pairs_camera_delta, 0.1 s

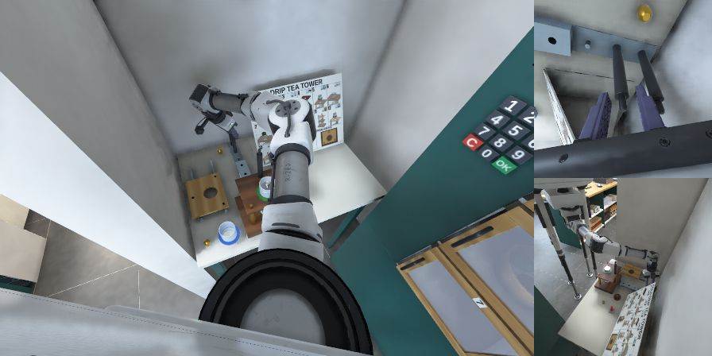R -145 -188 867, 26 29 92, -77 -52 38, 33. Base. Head 9 54. Camera 1450, 0 -59 -81

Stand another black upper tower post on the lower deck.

position x=+1 y=+12 z=+17 rotation rx=+0.0 ry=+0.1 rz=+0.1 | base forward=+0 left=+0 turn_left=+0.0
